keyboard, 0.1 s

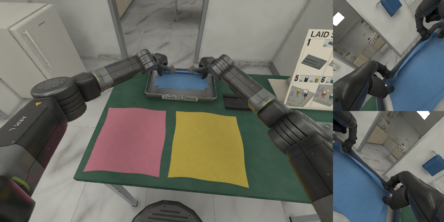R 180 491 624, 3 95 31, -6 -31 95, 16, tips 15 32 124, 24 62 125, 6 63 125, -10 40 65, -21 39 60. L -25 490 647, 3 95 31, -34 30 -89, 16, tips 14 -32 125, 24 -62 126, 6 -64 125, -10 -41 64, -21 -39 59. Base. Head 6 49. Camera 516, 0 78 62, 100 0 0

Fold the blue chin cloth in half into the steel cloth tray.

R> z2 L> z2
